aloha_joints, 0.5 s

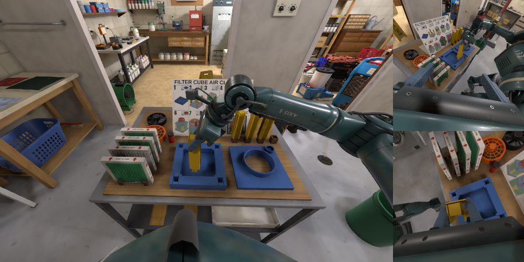R joints 78 36 -71 116 -95 73 1, 418 -12 233, 13 50 -85, 97 -23 1, 36. L joints -6 76 59 112 -42 96 -26, 298 340 464, 33 -79 -52, -92 -40 1, 110. Torso joints 413. Base. Head -4 41. Camera 113 -6 549, 75 -5 -66, -7 -100 0
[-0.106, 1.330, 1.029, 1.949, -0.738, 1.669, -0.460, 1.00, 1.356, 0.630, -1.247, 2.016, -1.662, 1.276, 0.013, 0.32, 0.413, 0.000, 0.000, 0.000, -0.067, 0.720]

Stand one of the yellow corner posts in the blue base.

[-0.106, 1.330, 1.029, 1.949, -0.737, 1.669, -0.460, 1.00, 1.348, 0.432, -1.292, 1.927, -1.695, 1.256, -0.024, 0.27, 0.413, 0.000, 0.000, 0.000, -0.067, 0.720]
